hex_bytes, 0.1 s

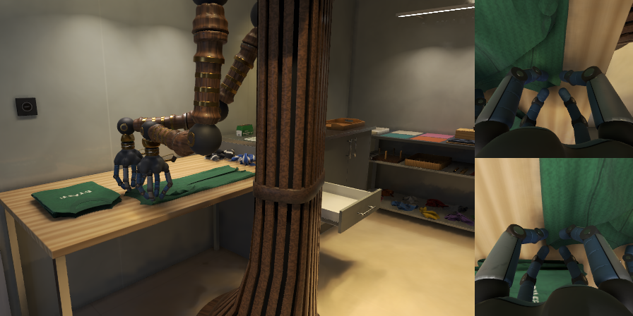R -501 479 1512, 0 100 0, 2 0 -100, 39, tips 0 -29 179, 28 0 179, 0 29 179, -28 0 179. L -357 479 1376, 0 100 0, 100 0 1, 38, tips 0 29 179, 29 0 179, 0 -29 179, -28 0 179. Base. Camera 1319, 0 22 98, 100 0 0

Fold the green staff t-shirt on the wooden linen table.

7FF80182E800800800CD78008008008008008008008008008008008007FE80382D800800800CDC800800800800800800800800800800800800800800800
